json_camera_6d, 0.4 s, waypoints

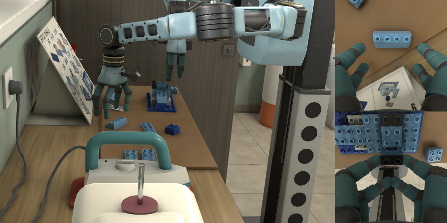R 23 -127 1670, -6 95 32, -7 -32 94, 25, tips 19 -19 130, 19 21 131, -19 5 125, -19 -5 125. L -164 -7 1419, -7 95 32, -51 24 -83, 76, tips 19 46 131, 19 -46 131, -19 -46 131, -19 45 131. Base. Camera 506, 6 -95 -31
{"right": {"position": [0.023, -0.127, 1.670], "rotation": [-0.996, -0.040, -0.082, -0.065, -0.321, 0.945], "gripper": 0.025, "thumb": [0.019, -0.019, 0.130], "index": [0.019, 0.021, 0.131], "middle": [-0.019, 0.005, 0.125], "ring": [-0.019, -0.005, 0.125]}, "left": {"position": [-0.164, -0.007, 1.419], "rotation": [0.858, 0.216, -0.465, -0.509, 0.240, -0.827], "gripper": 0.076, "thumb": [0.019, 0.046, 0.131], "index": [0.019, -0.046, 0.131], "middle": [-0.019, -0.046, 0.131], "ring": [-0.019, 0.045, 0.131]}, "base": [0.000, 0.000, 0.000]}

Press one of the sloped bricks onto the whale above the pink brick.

{"right": {"position": [0.023, -0.121, 1.672], "rotation": [-0.995, -0.047, -0.085, -0.063, -0.353, 0.934], "gripper": 0.010, "thumb": [0.019, 0.007, 0.118], "index": [0.019, -0.020, 0.106], "middle": [-0.019, -0.016, 0.111], "ring": [-0.019, 0.017, 0.111]}, "left": {"position": [-0.164, -0.007, 1.419], "rotation": [0.858, 0.216, -0.465, -0.509, 0.240, -0.827], "gripper": 0.076, "thumb": [0.019, 0.047, 0.131], "index": [0.019, -0.046, 0.131], "middle": [-0.019, -0.045, 0.131], "ring": [-0.019, 0.046, 0.131]}, "base": [0.000, 0.000, 0.000]}
